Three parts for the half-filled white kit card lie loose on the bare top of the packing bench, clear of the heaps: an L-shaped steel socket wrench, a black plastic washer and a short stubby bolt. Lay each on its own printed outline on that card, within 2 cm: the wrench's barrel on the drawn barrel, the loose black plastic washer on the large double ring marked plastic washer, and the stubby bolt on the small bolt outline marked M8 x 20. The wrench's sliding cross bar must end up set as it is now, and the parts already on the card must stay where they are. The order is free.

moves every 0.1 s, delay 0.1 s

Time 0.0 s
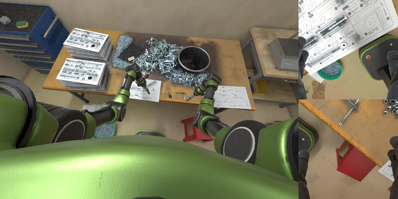C569 R596724347501599513577491563126t500425646i512574647m488574647e572646275 L486724366505599512570505429126t500575645i512426647m488426647e453647289

R499499499 L499499499
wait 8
Rt500501500i500499500m500499500 L499500498
R498500499500497499500t500509500i500491500m500491500 L493500493502500501500
R497500499500493497500t500512500i500488500m500488500 L485500486504501501500
R494501499500488496500t500511499i500489499m500489499 L474500478506502502500
R492501499500484494500t500510499i500490499m500490499 L465499472508502503500
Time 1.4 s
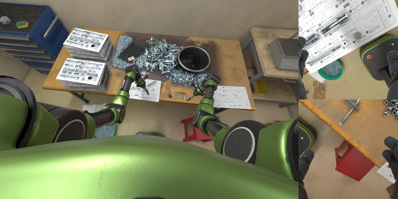C569 R595724347502599513573490568108t500437646i512562647m488562647e571646275 L482724363504599515569507428126t500575645i512426647m488426647e451649284

R491502498500480493500t500511500i500489500m500489500 L457499465509503504500
R489502499500478492500t500512500i500488500m500488500 L452500461510503505500
R489503499500477492500t500512500i500488499m500488499 L449500458511503506500
R488503499500476492500t500512495i500488494m500488494 L447500457512503506500
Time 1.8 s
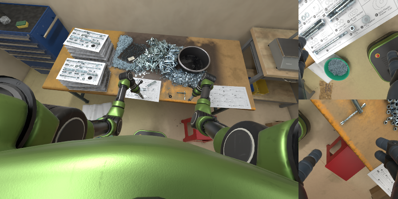C569 R593725347506599514558485580084t500449645i512550647m488550647e569647275 L470724354501597523567516428126t500575645i512426647m488426647e448652271

R489503499500476492500t500512490i500487489m500487489 L447500456512503506500
R489503499500476492500t500513485i500487486m500487486 L447500456512503506500
R489503499500476492500t500512489i500489490m500489490 L448500456512503506500
R489503499500476492500t500511494i500491495m500491495 L449500458511503506500
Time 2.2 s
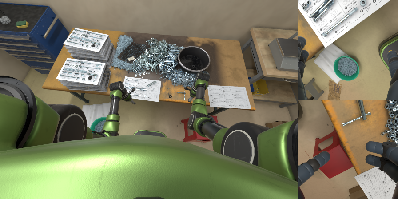C569 R590726347511598516531481593046t500467632i512531632m488531632e565648274 L452724339496593537563531429126t500575645i512426647m488426647e446654246

R489504499500476492500t500502499i500499499m500499499 L454500462510503506500
R489504499500476491500t500504499i500497499m500497499 L460500466509503505500
R489504499500476491500t500506497i500496498m500496498 L468500473507502504500
R489503500500476491500t500503499i500497499m500497499 L475500479506501503500
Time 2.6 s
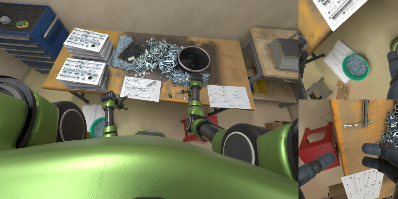C569 R587727348515597519507479598038t500472630i512527631m488527631e563649272 L439724330494589546559540430126t500575645i512426647m488426647e450652235

R489503499500475492500t500504498i500497499m500497499 L484499487
R489503499500475492500t500498501i500500501m500500501 L491500492
R489503499500476492500
R489504499500476492500t500498501 L499500498500500501500
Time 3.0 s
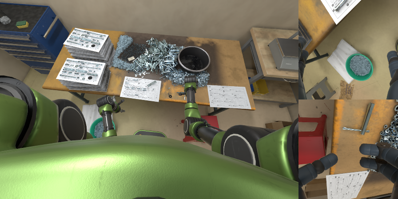C569 R583729348518595524476480595033t500475629i512525631m488525631e559650268 L434724326492587549558544431126t500575645i512426647m488426647e454650230

R489504498500476492500
R489503499501476492500
R489503498501476491500
R490503499501476491500
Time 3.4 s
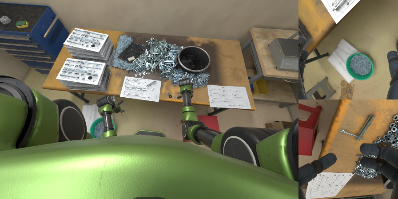C569 R580730348519594529451483586034t500474629i512525631m488525631e557652263 L434724326492587549557545431126t500575645i512426647m488426647e454650229

R490504498500476491500
R490504499500476492500
R489504499500476492500
R489503499500476492500
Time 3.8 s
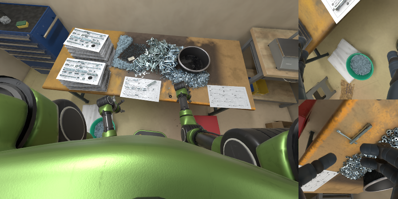C569 R577731348519592534429489570034t500474629i512525631m488525631e556653258 L434724326492587549557545431126t500575645i512426647m488426647e454650229

R489503499500476492500
R490503498500476492500
R490503499501475492500
R490504498501475492500
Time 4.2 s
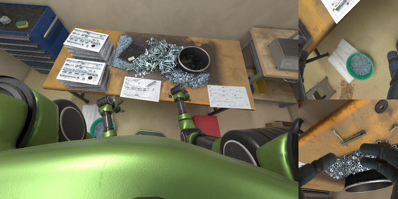C569 R574732348518590539413496549034t500474629i512525631m488525631e555653253 L434724326492587549557545431126t500575645i512426647m488426647e454650229

R490504498500475492500
R490504499500476491500
R490503499500476491500
R490503499501476492500
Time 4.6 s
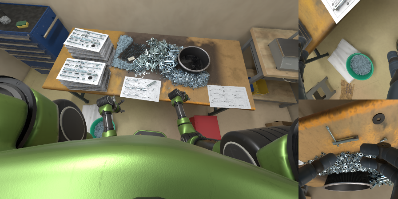C569 R570734348515589543403505524034t500474629i512525631m488525631e555654248 L434724326492587549557545431126t500575645i512426647m488426647e454650230

R490503498501476492500
R489503499501476492500 L500499499
R489504498500476492500
R490504499500476492500
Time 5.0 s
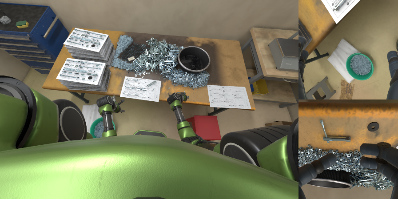C569 R567735348511588547401513499034t500474629i512525631m488525631e556654243 L434724326492587549557545431126t500575645i512426647m488426647e454650230

R490503499500476492500
R491503499501476492500
R491503499501478493500
R492503499501481494500
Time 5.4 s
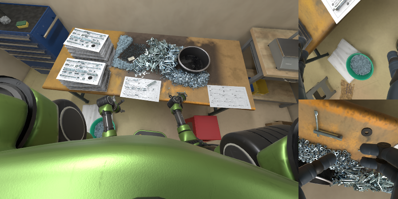C569 R564736348506587549406522474034t500474629i512525631m488525631e556654239 L434724326492587549557545431126t500575645i512426647m488426647e454650230

R494502498500485495500
R495501499500488496500
hold
hold
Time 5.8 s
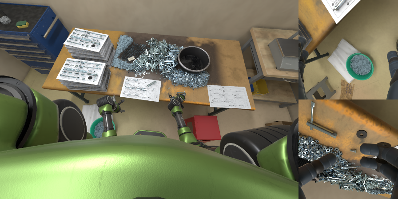C569 R562737348503587549412526460034t500474629i512525631m488525631e557654237 L434724326492587549557545431126t500575645i512426647m488426647e454650230

hold
R500500499500499500500
hold
hold
hold
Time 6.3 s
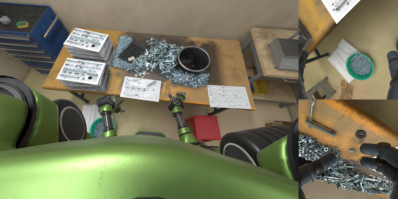C569 R562737348503587549413526459034t500474629i512525631m488525631e557654237 L434724326492587549557545431126t500575645i512426647m488426647e454650230

hold
hold
R500499499
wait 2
R500499499
L500501498
Re500503497 L500503498e501503500
R500499499 L500505499e501506500
Re501509495 L500507499e500509500
R500498499e501510494 L500509499e500511500
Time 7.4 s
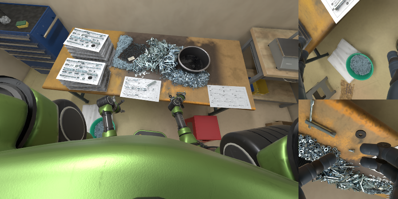C569 R562736348503587549413526459034t500474629i512525631m488525631e557654237 L434724326492587549557545431126t500575645i512426647m488426647e454650230

Re501512493 L500512499e500513500
Re501514493 L500514499e500515500
Re501516493 L500516499e500517500
Re501518492 L500518499e500519500
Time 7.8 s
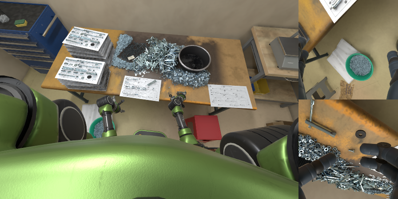C569 R562731348503587549413526459034t500474629i512525631m488525631e557654234 L434724326492587549557545431126t500575645i512426647m488426647e454651230

Re501520492 L500520499e500521500
Re501522492 L500522499e500523500
Re501524492 L500524500e500525500
Re501525492 L500525500e500526501
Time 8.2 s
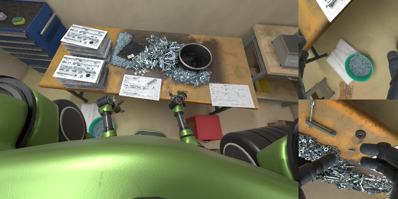C569 R562725348503587549413526459034t500474629i512525631m488525631e558654232 L434724326492587549557545431126t500575645i512426647m488426647e454651230

Re501526492 L500527500e500527501
Re501527493 L500528499e500528500
Re501528493 L500529499e500529500
Re501529494 L500530499e500529500
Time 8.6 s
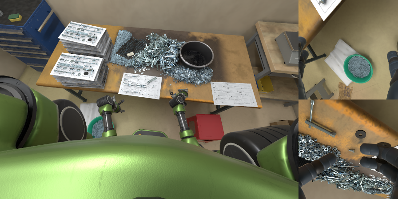C569 R562718348503587549413526459034t500474629i512525631m488525631e558653230 L434724326492587549557545431126t500575645i512426647m488426647e454650230

Re501529495 L500530499e500529500
Re501528496 L500531499e500529501
Re501528496 L500532499e500529501
Re500528497 L500532499e500529501
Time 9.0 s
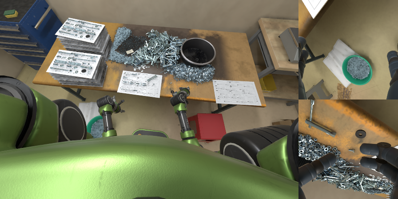C569 R562707348503587549413526459034t500474629i512525631m488525631e558654228 L434725326492587549557545431126t500575645i512426647m488426647e454652230

Re500528498 L500530499e500529501
Re500528498 L500529499e500529500
Re500529499 L500528499e500529500
Re500529500 L500529499e500529500
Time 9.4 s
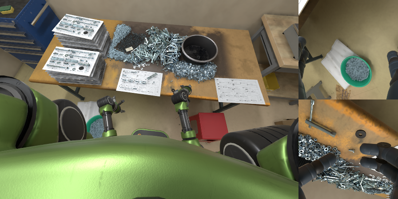C569 R562698348503587549413526459034t500474629i512525631m488525631e558654228 L434725326492587549557545431126t500575645i512426647m488426647e454652230

Re500529501 L500528499e500529500
Re500529502 L500528499e500529500
Re500529502 L500528500e500529500
Re500529503 L500528500e500529500
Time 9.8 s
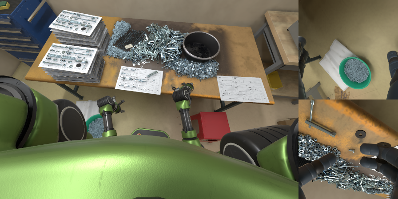C569 R562689348503587549413526459034t500474629i512525631m488525631e558654228 L434725326492587549557545431126t500575645i512426647m488426647e454652230

Re499529504 L500527500e500529500
Re499529505 L500525499e501529500
Re499530505 L500523499e501528499
Re499528506 L500522499e501527499
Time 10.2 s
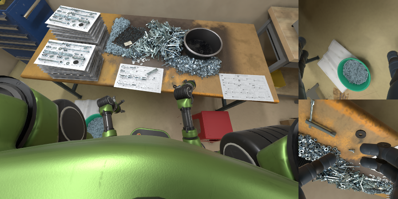C569 R562681348503587549413526459034t500474629i512525631m488525631e558654230 L434725326492587549557545431126t500575645i512426647m488426647e454652230

Re499525506 L500520499e501524500
Re499521505 L500518500e500520500
Re499518505 L500516500e500517500
R500501499e499515504 L500514500e500515500
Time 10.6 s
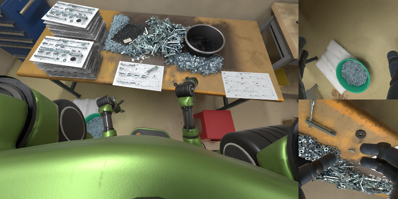C569 R562673348503587550413526459034t500474629i512525631m488525631e558654231 L434724326492587549557545431126t500575645i512426647m488426647e454651230

Re500513503 L500512500e500512500
L500509499e500510500
L500507499e500507500
Le500505500
